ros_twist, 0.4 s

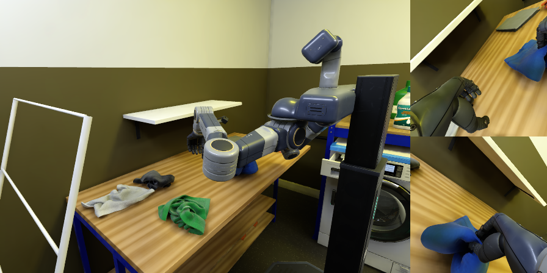R 414 -6 923, 26 -4 -97, 96 -13 26, 0, tips 23 33 123, 22 52 126, 3 46 125, -11 42 119, -28 49 109. L 453 275 999, 0 -3 -100, -91 42 -2, 50, tips 15 -14 124, 21 -79 125, 4 -79 125, -12 -80 121, -28 -82 109. Base. Camera -245 913 1354, 69 -66 -28, -70 -72 -3

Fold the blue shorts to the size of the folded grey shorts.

right_twist: {linear: {x: 0.002, y: -0.006, z: -0.001}, angular: {x: 0.00, y: 0.00, z: 0.00}}
right_gripper: {position: 0.000}
right_thumb: {thumb_x: 0.000, thumb_y: 0.000, thumb_z: 0.000}
right_index: {index_x: 0.000, index_y: 0.000, index_z: 0.000}
right_middle: {middle_x: 0.000, middle_y: 0.000, middle_z: 0.000}
right_ring: {ring_x: 0.000, ring_y: 0.000, ring_z: 0.000}
right_little: {little_x: 0.000, little_y: 0.000, little_z: 0.000}
left_twist: {linear: {x: 0.002, y: -0.007, z: 0.001}, angular: {x: 0.01, y: 0.00, z: 0.00}}
left_gripper: {position: 0.050}
left_thumb: {thumb_x: 0.000, thumb_y: 0.000, thumb_z: 0.000}
left_index: {index_x: 0.000, index_y: 0.000, index_z: 0.000}
left_middle: {middle_x: 0.000, middle_y: 0.000, middle_z: 0.000}
left_ring: {ring_x: 0.000, ring_y: 0.000, ring_z: 0.000}
left_little: {little_x: 0.000, little_y: 0.000, little_z: 0.000}
cmd_vel: {linear: {x: -0.008, y: 0.060}, angular: {z: -0.057}}
